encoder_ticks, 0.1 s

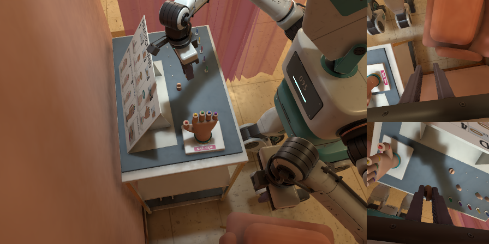R joints 125 23 -108 72 -53 105 34, 473 -152 1000, -15 -3 -99, 23 -97 -1, 17. L joints 135 57 -100 105 121 -110 -132, 370 282 1020, -1 1 -100, 6 100 1, 25. Torso joints 216. Base. Camera 594 402 1742, -8 -45 -89, -98 20 -1
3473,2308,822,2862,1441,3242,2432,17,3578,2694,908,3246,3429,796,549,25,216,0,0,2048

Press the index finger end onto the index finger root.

3473,2194,816,2752,1495,3244,2559,8,3578,2694,908,3246,3430,796,548,25,216,0,0,2048
